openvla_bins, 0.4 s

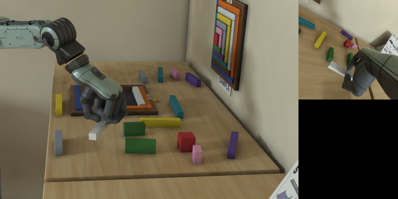R -119 65 1283, -6 95 32, 96 15 -25, 5, tips 22 37 129, 25 69 131, 8 53 77, -13 50 68. Base. Camera 542, 5 -94 -33

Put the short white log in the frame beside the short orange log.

144 113 169 125 174 144 0 128 128 128 128 128 128 128 128 128 128 129 127 128 128 128
